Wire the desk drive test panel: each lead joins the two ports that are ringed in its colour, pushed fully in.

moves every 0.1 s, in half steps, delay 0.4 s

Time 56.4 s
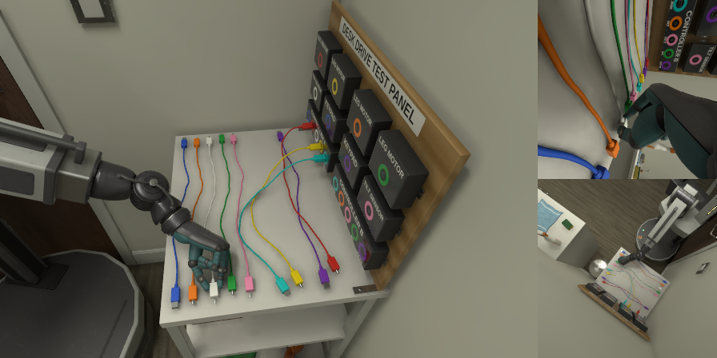C546 R479658323510564424599503516000t515535622i516561622m507532575r492529568l484531559e425611352

hold
hold
R501490499
R503476500
R510456507497494503500
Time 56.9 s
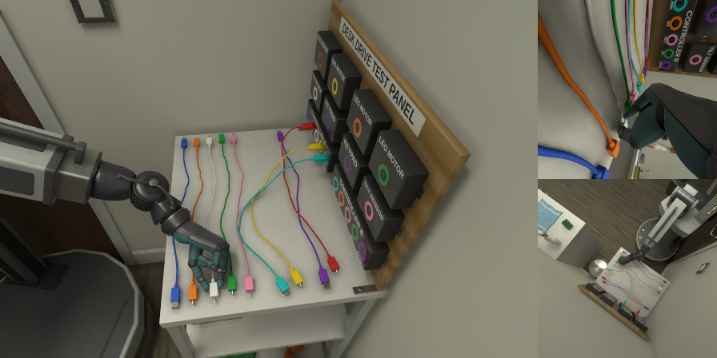C546 R479658323510564424599503516000t515535622i516561622m507532572r492529566l484531557e425611352

R518440516494486506500
R525424523492480506500
R530414527492476506500
R533410535490474507500
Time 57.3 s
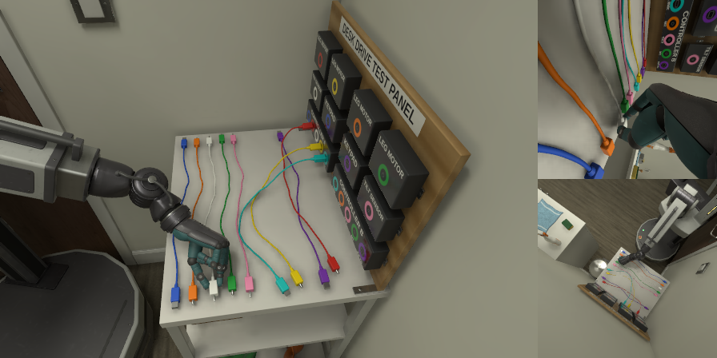C546 R479656323510564424599503516000t515535622i516561622m507533570r492528565l484531556e425609352

R533412544490472507500
R531418554489470506500
R531428562487468507500
R530444575489466508500
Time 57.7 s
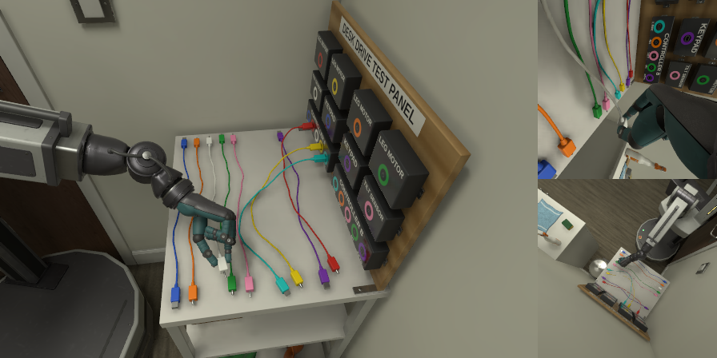C546 R485638329519560423595509531000t515535622i516561622m507533570r492528565l484531556e427596353

R528460588489466508500
R527476595490466507500
R524488598490466507500
R524496598490466507500
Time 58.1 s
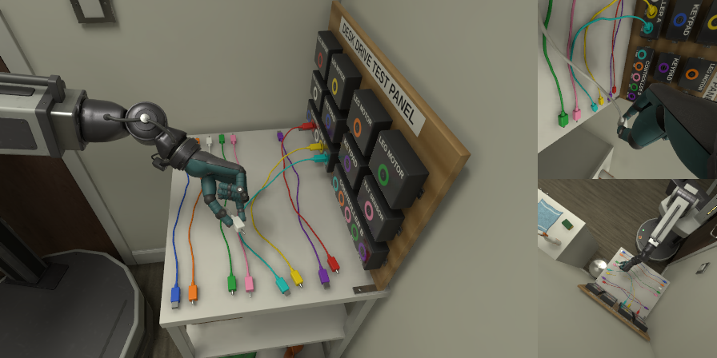C546 R491623340531556423587516547000t515535622i516561622m507533570r492528565l484531556e429582359

R524502598492466508500
R526508599492466508500
R524512600490466510500
R524516598490466510500
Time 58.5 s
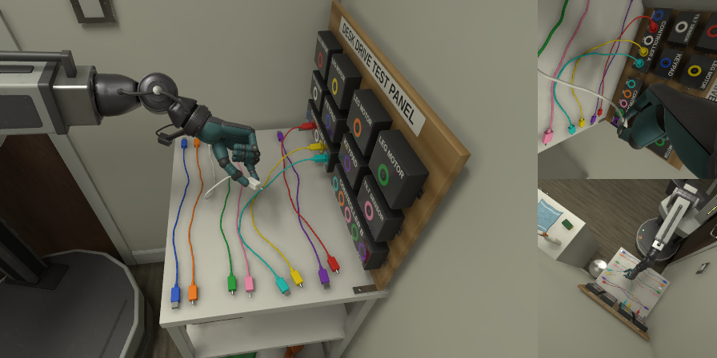C546 R498616362548552429569527567000t515535622i516561622m507533570r492528565l484531556e432577369

R526520596492466508500
R530524595492466508500
R533528592490466507500t503517493i501489497
R538534586490466507500
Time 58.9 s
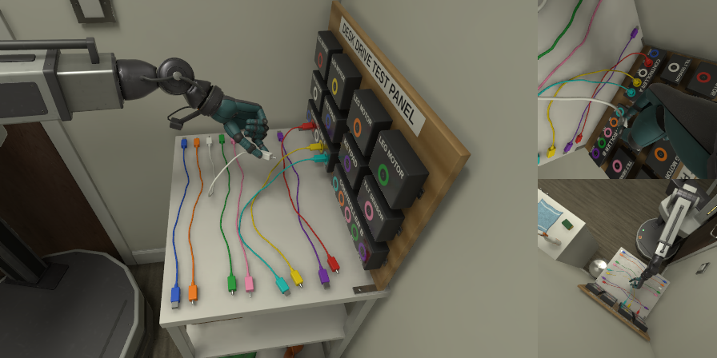C546 R503618384561550439549536579000t515535622i516561622m507533570r492528565l484531556e438576382

R543540582492466508500
R550548572490466510500
R555554561490468507500
R555552544492472506500
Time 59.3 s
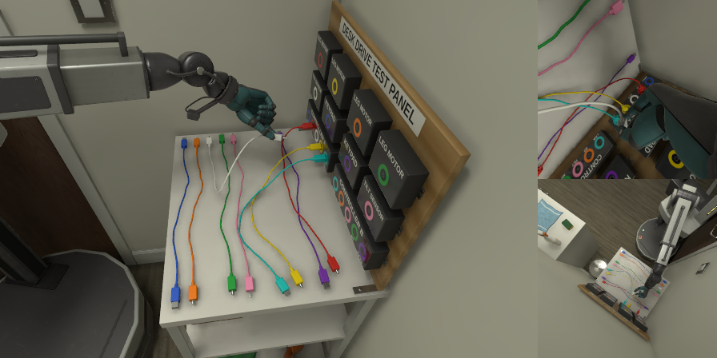C546 R510623405572549451527545585000t515535622i516561622m507533570r492528565l484531556e445579394

R548546531492476506500
R538538518494480506500
R531530511497486503500
R518516504499492501500
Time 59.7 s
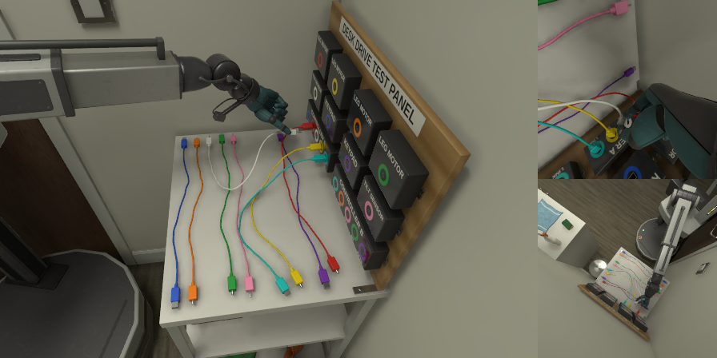C546 R520633421579550465504552585000t516535622i516562622m507533570r492528565l484531556e458585403

hold
hold
hold
hold
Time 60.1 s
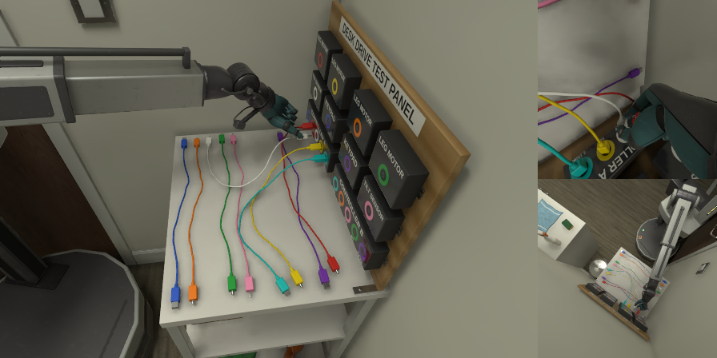C546 R528640425581551473492556583000t516535622i516562622m507533570r492528565l484531556e469591406

hold
R510496499500498503500
R518492499500498506500
R521494499
R516498499
R508500500
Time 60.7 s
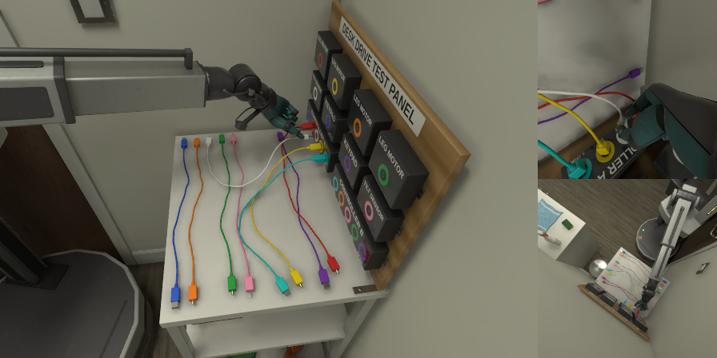C546 R528640425581552474491556583000t516535622i516562622m507533570r492528565l484531556e470591406

hold
hold
hold
R507500496499496501500t503525488i504479493m500500501r500501499l500500502
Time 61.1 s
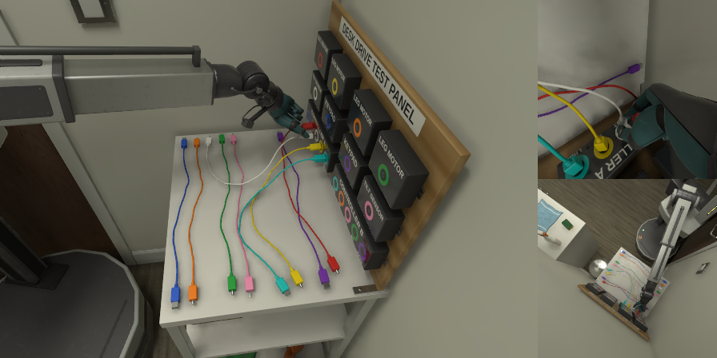C546 R531639426580554474489556582000t516535622i516562622m507533570r492528565l484531556e474590406

R511500494499492501500t505536479i507466485
R513500496t505537478i507464484r500501498
R514500497t504537478i506460481m500500499l501500501
R517500497
R517500494i508461482l501500500
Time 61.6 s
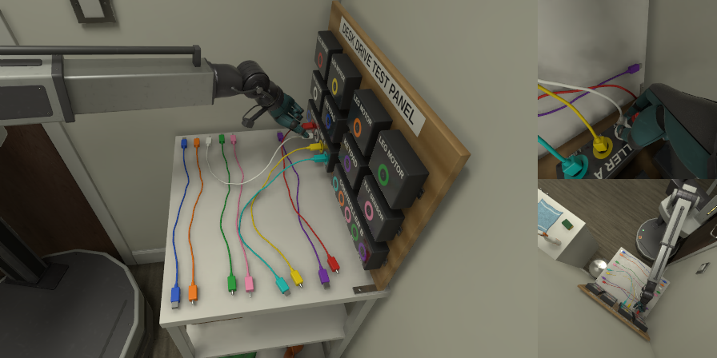C546 R532639426580554475488556582000t517536621i516562622m507533570r492529565l483531556e475590406

R517500494t503535479i507462482
R520502494
R523502494t503533480i507463483r499500498
R525502494
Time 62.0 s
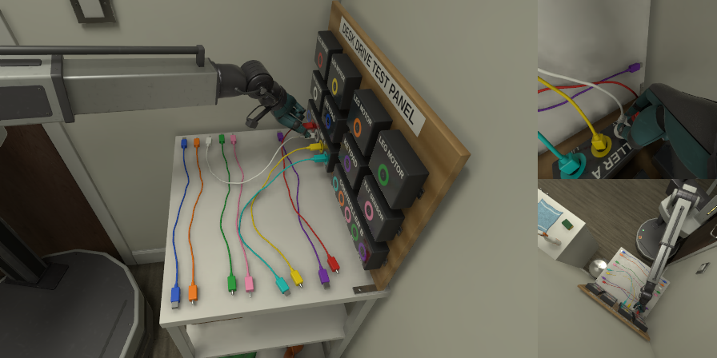C546 R533639426581554477486556582000t517538621i516563622m507533570r492529565l483531557e477589406

Rt502534480i507460481
Rt502534479i508459480
hold
hold
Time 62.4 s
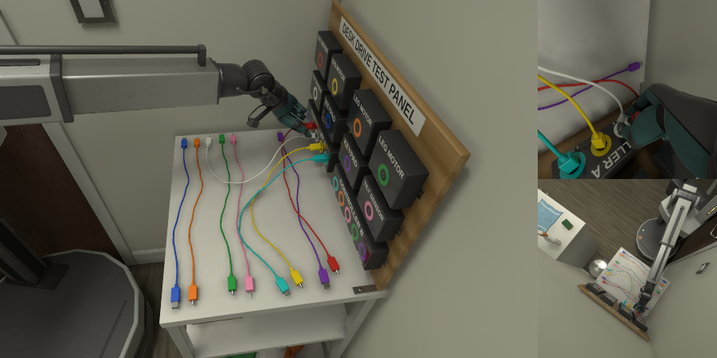C546 R534639426581555477485556582000t519539620i516564623m507533570r492529564l483531556e478589406

R514502494
R507504496t500527486i506468488r500500499l500500501
Rt500510496i502488497l500500501
R508502497t501500500i500501500r499500500l501500500
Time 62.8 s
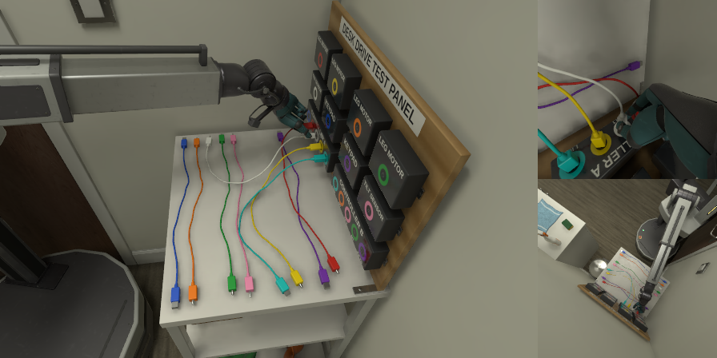C546 R534639426581555477485556581000t521540620i516564622m507533570r492529564l483530556e478589406

Rt500499500r499500500l501500500
Rr500500499
R504502496500500500500t499500499i500501500r500500499
Rt500498499i500502500
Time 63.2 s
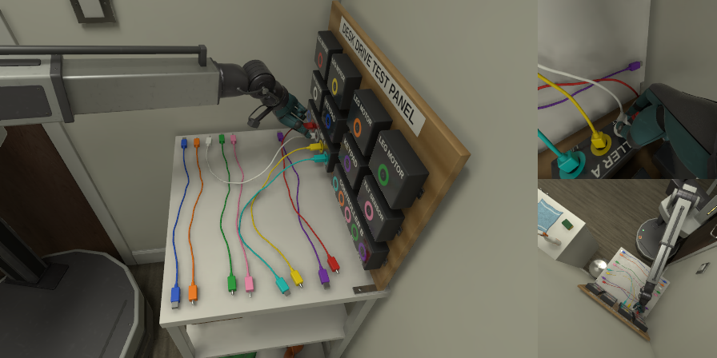C546 R534639426581554477485556582000t521539620i515564622m507533570r492529564l483530556e478589406

Rt500496499i500504500
R499500499
R489500497t498495501i500501500m500500504r500500503l500500503
R477498494t496495502i500499500m500501505l500501508
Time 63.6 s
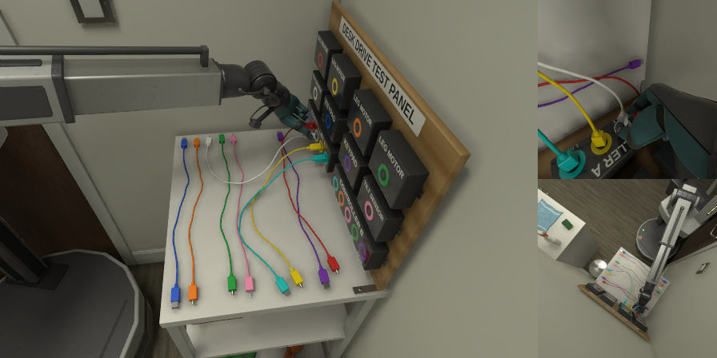C546 R535639426581554477486556582000t521537620i515566623m507533570r492529564l483530556e478589406

R475494492t495496502i499497500m499502511r499501509l500500507
R476494490t496497501m499501506l500501509
R487496493i500499500m500501504r500501504
R496498496m500501503r500501503l500501505
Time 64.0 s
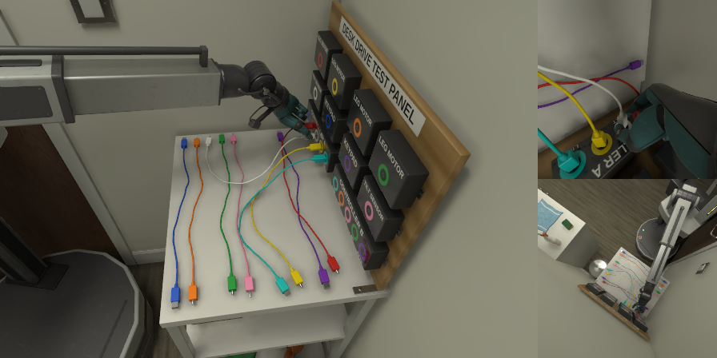C546 R534639426581554477486556582003t521533620i515570623m507533571r492529565l483530557e477589406

Rm500502504r500501503l500502504
Rm500501503l500501502
Rm500501503r500501502l500501502
R496496493m500501503
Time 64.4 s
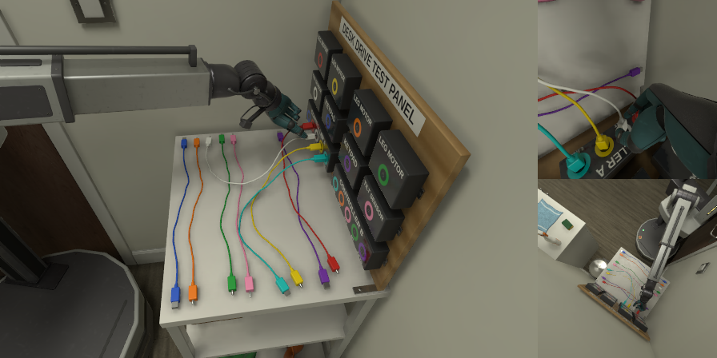C546 R529638424581554477486556582007t516529621i515567623m506534579r491530574l482531566e473589404

R492494489l501501502
R497494489m500501503
R506498494
R510500499
R510498499
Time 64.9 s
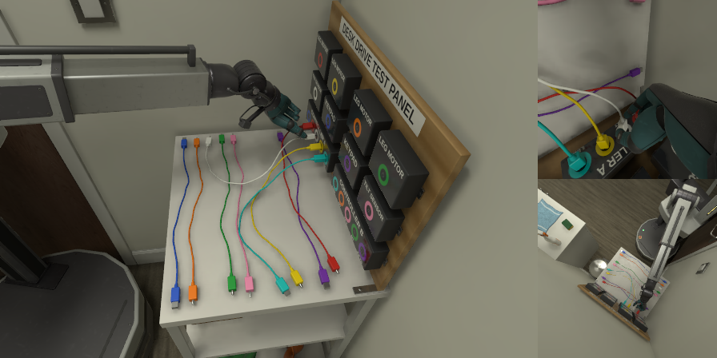C546 R529638424581554477486556582008t516528621i515568623m507536585r492532578l482532570e472588404

R511496497
R513494496i499499500
R511496497
hold
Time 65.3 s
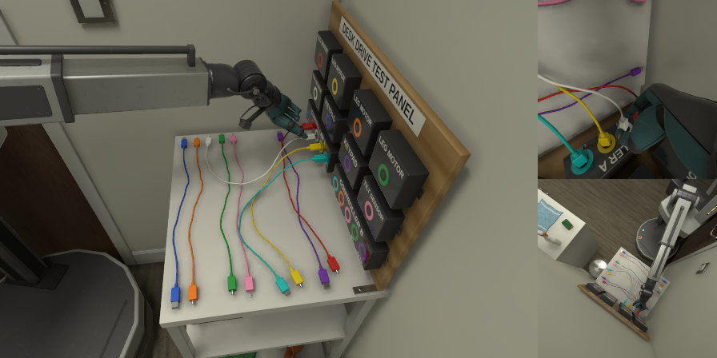C546 R529638423581554477486556582009t516528621i515568623m507537587r492532578l482533570e473588403

hold
hold
R514500497
R517498497
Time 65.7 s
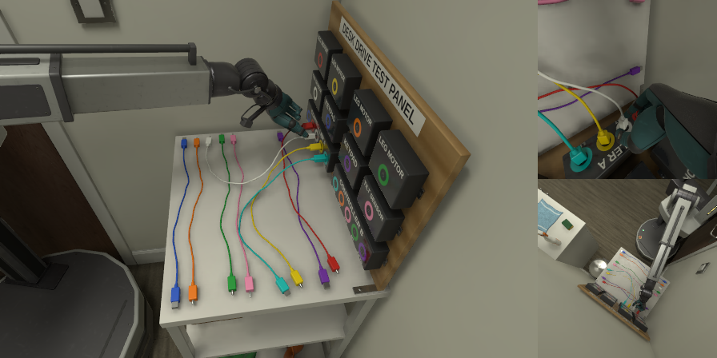C546 R530637423581554477485556581009t516528621i516567623m507537587r492532578l482533570e474587403

R521498496
R523500494i498500500
hold
hold
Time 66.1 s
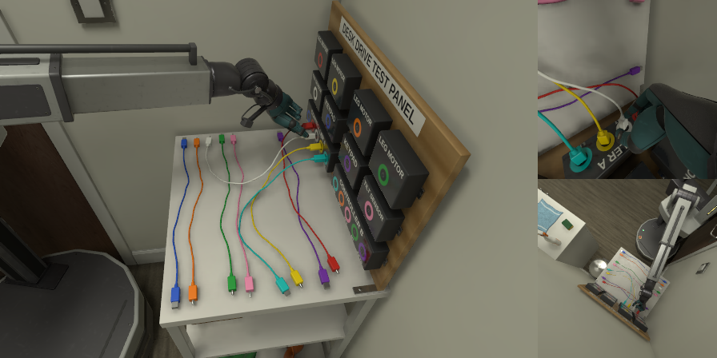C546 R530637423581555477485556581008t516528621i516567623m507537587r492532578l482533570e474587403

Ri498500500
hold
R507500499i499499500
R494504503i499498500
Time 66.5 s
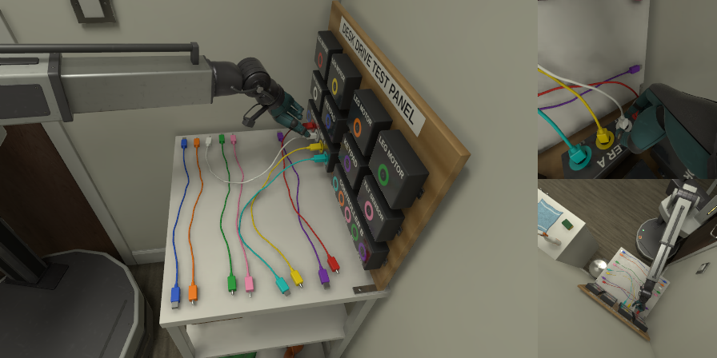C546 R531636423581555478484556581009t516528621i515568623m507537587r492532578l482533570e475587403

R486504506
R486500503i499498500
R484492501
R477486503i499500500
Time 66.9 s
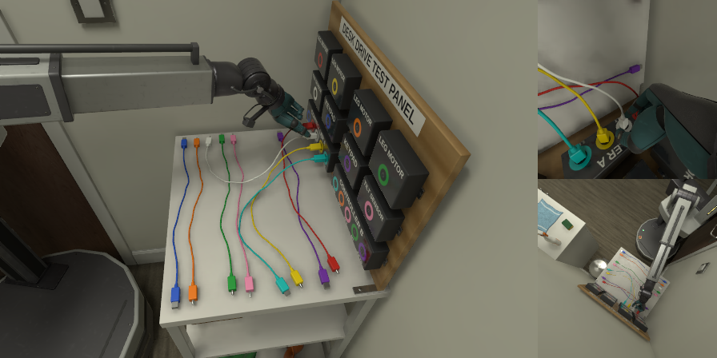C546 R531637423581555477485556581009t516528621i515568623m507537587r492532578l482533570e475587403

R472480500503506500500t499499500i500501500
R469476489506516503500
R466476477510526504500
R463480466511532506500
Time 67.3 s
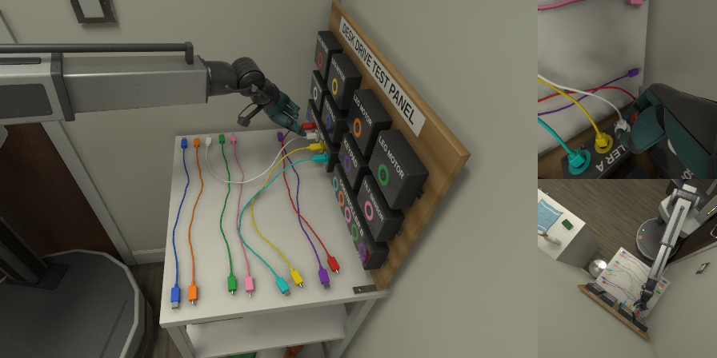C546 R528636424581554477486556582008t516528621i515566623m507537587r492532578l482533570e472587404

R462488459513534507500
R463496455513536507500
R469504452513536507500
R474514452511536506500
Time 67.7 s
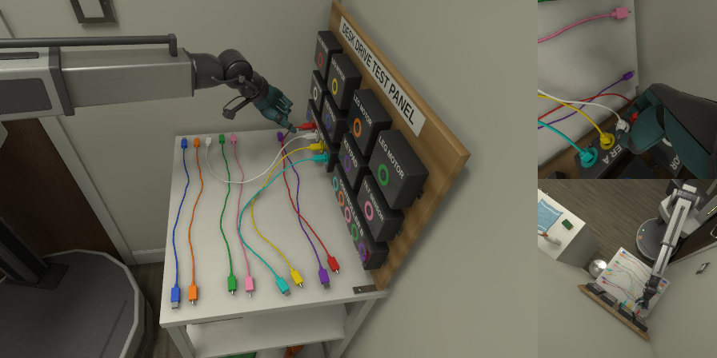C546 R522632422577556471494553585009t515528621i515567623m507537587r492532578l482533570e465583403

R480524452511536506500
R486532452514536506500
R491534458513534504500
R496534465510530504500
